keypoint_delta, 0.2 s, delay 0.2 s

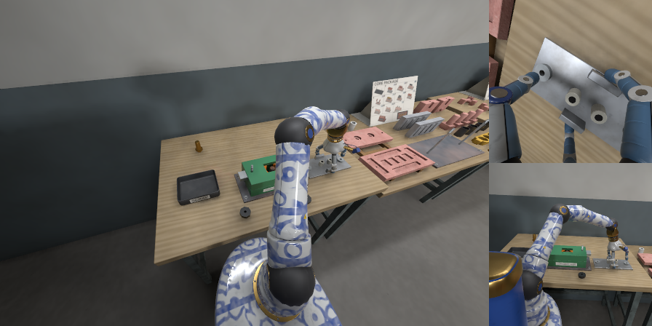R 431 568 578, 29 95 9, -91 30 -27, 114, tips 0 -61 147, 59 31 146, -60 32 146. Base. Head -18 46. Camera 604, 0 72 70, 100 0 0

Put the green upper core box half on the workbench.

R500502500525491507474508492t500453482i536524482m464523482 B500500500
